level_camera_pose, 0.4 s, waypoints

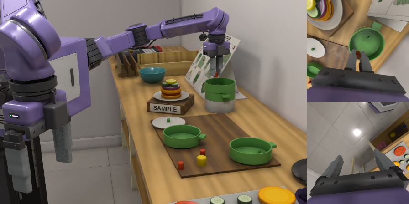R -185 294 574, 0 100 0, 40 0 92, 94. L 239 381 1536, 0 100 -1, 94 1 33, 15. Base. Camera 543, -1 31 95, 100 3 0
R454574394500600500540500592094 L560595634500600499594501533015 B500500500

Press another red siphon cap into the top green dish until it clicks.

L564598647500600500595500531000
